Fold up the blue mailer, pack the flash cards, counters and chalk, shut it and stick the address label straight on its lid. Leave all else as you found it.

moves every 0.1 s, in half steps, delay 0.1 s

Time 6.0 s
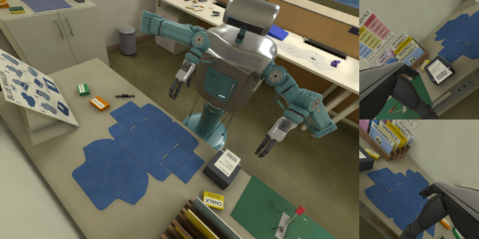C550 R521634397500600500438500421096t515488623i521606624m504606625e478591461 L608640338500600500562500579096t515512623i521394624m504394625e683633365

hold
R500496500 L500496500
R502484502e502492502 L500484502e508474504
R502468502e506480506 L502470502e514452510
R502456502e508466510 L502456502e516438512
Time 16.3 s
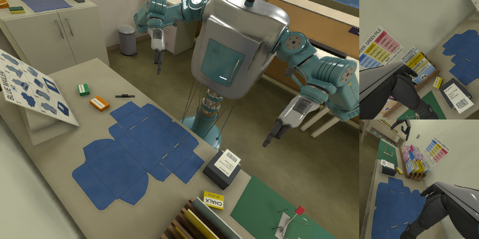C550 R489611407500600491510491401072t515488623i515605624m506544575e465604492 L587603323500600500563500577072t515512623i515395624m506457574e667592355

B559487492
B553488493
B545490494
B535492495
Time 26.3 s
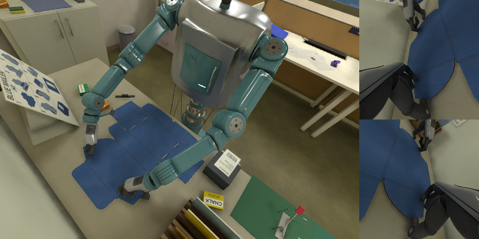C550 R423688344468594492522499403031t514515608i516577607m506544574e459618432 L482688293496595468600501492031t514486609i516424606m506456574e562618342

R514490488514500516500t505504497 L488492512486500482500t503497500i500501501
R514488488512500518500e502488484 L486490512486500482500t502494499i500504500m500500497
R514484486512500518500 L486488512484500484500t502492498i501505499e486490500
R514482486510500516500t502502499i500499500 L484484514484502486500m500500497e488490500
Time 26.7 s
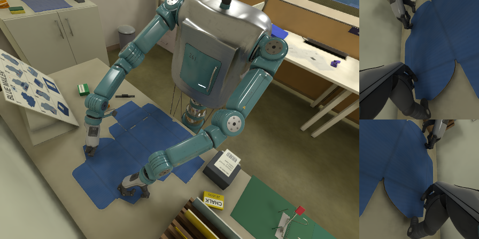C550 R423686344456590501522512403030t515515608i516577607m506544574e459617430 L482686293508590458599488492032t514488610i516425607m506456574e561617343

R518482484510498516500t501500499i500501500 L484482514486502488500t503497498i499496501m501500500
R520482484510498516500t501501498i500500501 L482482516488502490500t503496496m500500503
R520482484508498514500i500501500 L480482518488502490500t504495496
R520482484508498512500t502503497 L478482520488502490500t504495495
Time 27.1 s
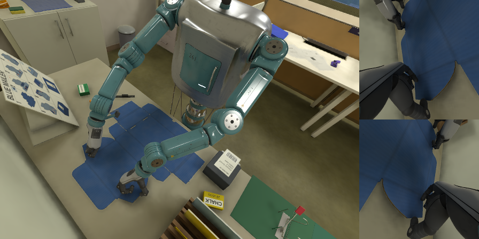C550 R424683343446584508521523405031t515514608i516578607m506544574e460615427 L481683294516584448597478493032t513487610i516425607m506456572e559616343

R522484482508498512500t503504497 L476484522490502490500t505495495i500499500
R518488486500498502500 L482490518498502500500t505495495
R508494494488498490500i500499500 L490496510508502514500t506495495
R498502502478498478500t504504496 L498504502518502524500
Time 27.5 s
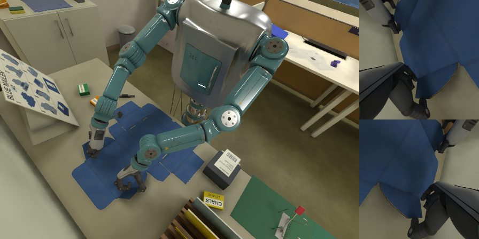C550 R426679342440579511521529407031t514515608i516578607m506544574e461614425 L480679295519579442596471493030t513484607i516423607m506456574e557614343

R492506506473498473500t504502499i499502502 L504508500523504532500t506497496
R492492508473502473500t504496508i499508510 L506512498523504532500t506498497
R494470504480508476500t505491514i499510515 L508514496521502528500t505499497
R506464498486516478500t504495508i500503505 L510512494519502526500t504501498
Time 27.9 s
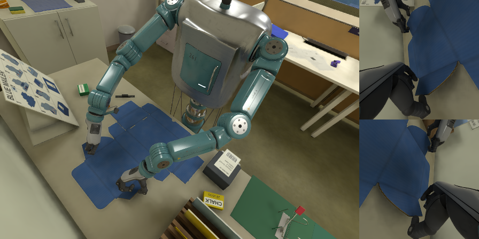C550 R425679343453588497525509404032t515515608i515580611m506544574e455617435 L481680294502588453599491488026t517480605i516423607m506456574e567618339

R522472492490524480500t500494507i500504507 L518512488517502526500t499504500
R540486487494528482500t497496505 L518514486517502526500t497505502
R548494483498530482500 L516516486516500524500t496505502
R552498481500532482500 L512516492516500524500
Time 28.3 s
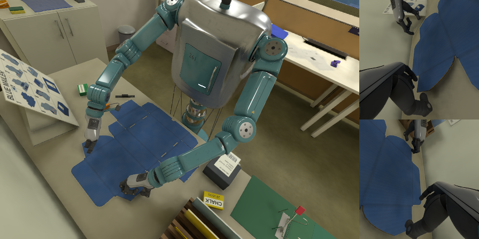C550 R429673342466594495510499401044t518507620i515589623m506544574e455618437 L483683293485592465598511486026t519481606i516423607m506456574e572620339

R552500479500532482500t498499501 L510520498514502522500
R554500481500532482500t499499500 L506516500508502514500
R552500481500532484500 L502508502504500506500
R550508483498530484500t500499500
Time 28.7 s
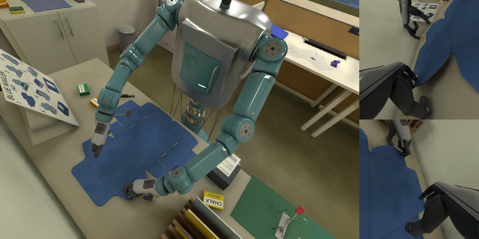C550 R441673338478598501487498401046t515505623i515589624m506544574e461621432 L485686292471592474596526487030t516484607i516423607m506456574e572623341

R546518483498526484500 L500500500
R532536489500518490500
R516552494500508496500i500501502
R504556500502502498500t500498501i500502501
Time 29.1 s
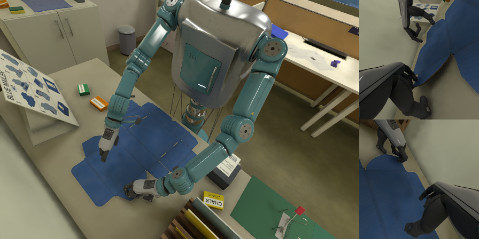C550 R450677335489599504469500405047t515504623i515589624m506544574e468623428 L485686292471592475596527488030t516484607i516423607m506456574e572623341

R502546504504500498500i500502501
R502526504
R500520506504500500500
Ri502501500
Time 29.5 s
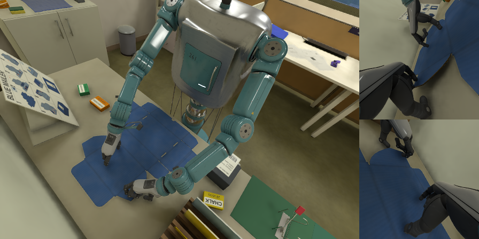C550 R451684334490599504468501405049t515503624i514591625m506544574e471623426 L485686292471592475596527488030t516484607i516423607m506456574e572623341

hold
hold
Ri503502501
L498502498
Rt501499501i503503501 L498502496
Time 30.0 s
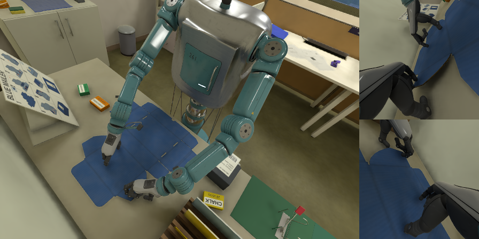C550 R451684334490599504467501405049t515502624i514590625m506544574e471623426 L485686292471592475596527488030t516484607i516423607m506456574e572623341

hold
Ri504503500 L498502496
Rt501498500i503504500
R500520506504500498500t500505500i501496500m500500499
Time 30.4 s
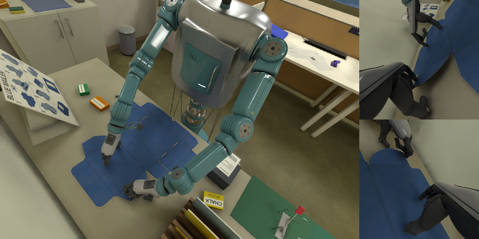C550 R451684334490599504467501406049t515503625i515590626m506544574e471623426 L485686292471592475596527488030t516484607i516423607m506456574e572623341

Rt501514500i501486500m500500497 L494502504
Rt501521499i501479499 L478502518500502500500
R500520508t501520500i501481500m500500497 L465498533500504500500
Rt501512499i501489500m500500497 L461488537504504502500
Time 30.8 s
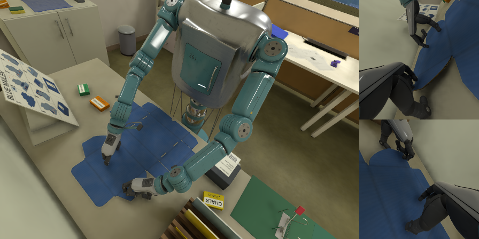C550 R451684334490599504467501406038t514510625i515583626m506544572e471623426 L482686295471592475595527487030t516484607i516423607m506456574e571623342

Rt501501500i501499500m500500497 L463474533508504506500
Rt501496500i501504500m500500497 L467458529516504514500
Rt501493500i501506500m500500497 L465452531522502518500
Rt501492500i501507500m500500497 L457460533524494518500t500499500
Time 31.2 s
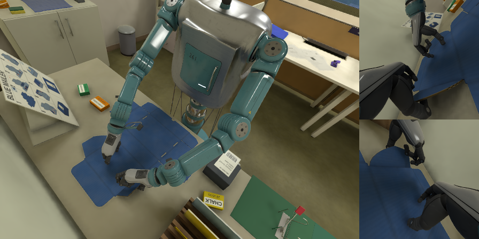C550 R451684334490599504467501405031t514515625i515580625m506544568e471623426 L475680302464592483593534487030t516484607i516423607m506456574e569623343

Rt501491500i501508500 L451476537524486512500
Rt501492500m500500501 L449496535522478506500e476498512
Ri500509500m500500503 L453518531518476498500
Rt500494500 L462530523514476490500t502499499
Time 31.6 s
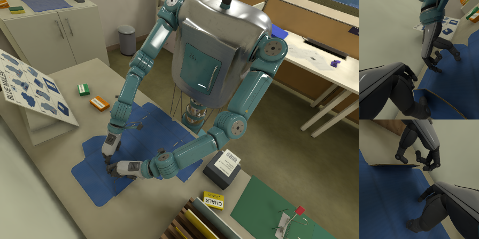C550 R451684334490599504467501406037t515510624i515581625m506544567e471623426 L465676310459591494591541503030t515484607i516423607m506456574e566623345

Rm500500503 L472534517508480484500
Rt500495500m500500503 L480530508504484484500
Rt501495500 L486526504502488484500
Rm500500502 L490524500504490484500t501500500
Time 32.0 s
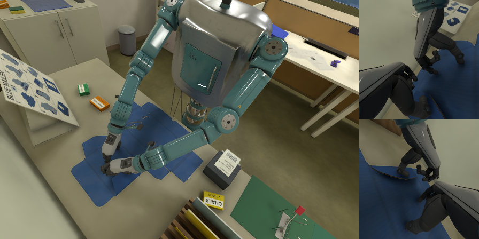C550 R451684334490599504467501405040t514508625i515581625m506544571e471623426 L460682313469595494593532518029t516483606i516423607m506456574e558621348

L492520500502494486500
Ri501509501 L494512500t501501500
L498508498500498498500
Rm500500501
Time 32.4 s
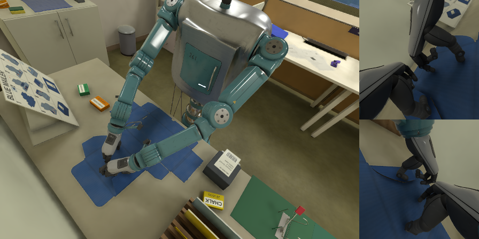C550 R451684334490599504467500405042t515505625i515581625m506544572e471623426 L459684313476597494595524521029t516483606i516423607m506456574e552617350

Rt500498500i500511500m500500502
Ri501513499
Rt500498500i501515499 Lt500502500
Ri501517499
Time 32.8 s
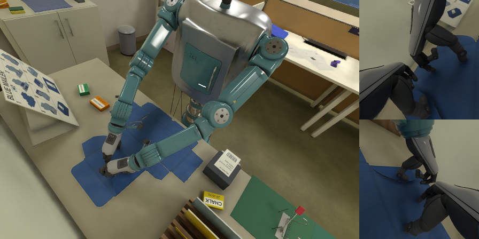C550 R451684335490599503467500405045t515503625i515584626m506544574e471623426 L459684313477597494595524522028t516483606i516423607m506456574e551617351

Ri501512499
R498502498500500500500 L498502498
Rt501499500i500499500 Lt500502500
Ri500494501
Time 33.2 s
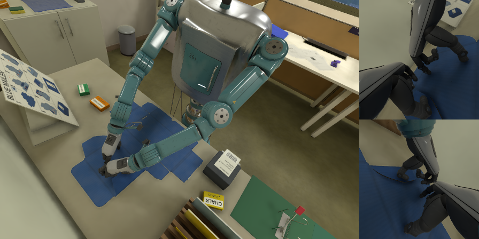C550 R451684334490599504467501406054t515502624i516599625m506544574e471623426 L459684313477597495595524522030t517484607i516423607m506456574e551617350

Ri499493501
L502504500
R498506502i500497500 Lt499501500
R498516506502500500500i500497500 L506508502
R498520510 L508502502500504504500
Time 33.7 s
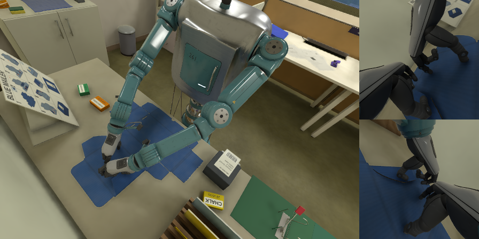C550 R451684334490599504467500405051t515502624i515593626m506544574e471623426 L459684313477597494595524522030t516484607i516423607m506456574e551617350

R498522510 L514490498498510512500t500501500
L518474492496516520500
Ri501496500 L522466488494520522500
L526468483492522518500
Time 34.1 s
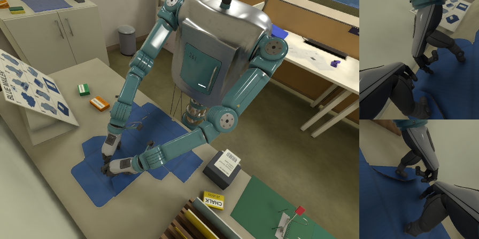C550 R451684334490599504467501405051t515502624i515593625m506544574e471623426 L461682313469595495594531516030t516484607i516423607m506456574e559621348

L530474479490526512500
Ri501495501 L532480477488528506500
L532492477486528498500
R494520514t500501500i501494501 L530500477486526492500t501500500
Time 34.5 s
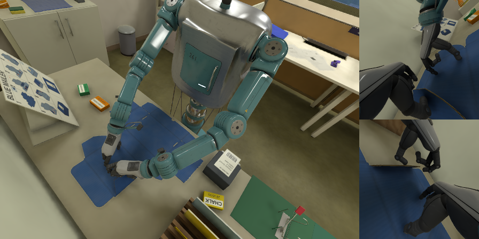C550 R451684334490599504467501405051t515502624i515593625m506544574e471623426 L467676309459591495591540496030t516484607i516423607m506456574e566622344

R490516524502502502500i501493501 L530506477486524486500
R487514528500504502500t499503500i500495500 L522492484488518486500t499505506i499495507
R490510520t499507500i500492501m500500499 L510456492494508490500t499509512i499489515
R494508510t499512500i500489501m500500497 L498440504500494492500t500509515i499489515
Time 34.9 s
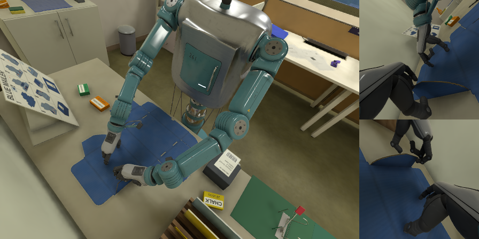C550 R450684337490599504466500406049t516503624i515590625m506544574e470625429 L473675305465593492592532477031t516485608i516421609m506456574e566619341

R498504504498500500500t499513499i500489500 L492460518502478488500t500506510
R498502504t500510499m500500497 L487484530504468486500t500502505
R498498502t501505500i501495500m500500497 L485496534506464486500
R498478500500498502500t500501500i500499500m500500497 L485502534506464486500t499501501
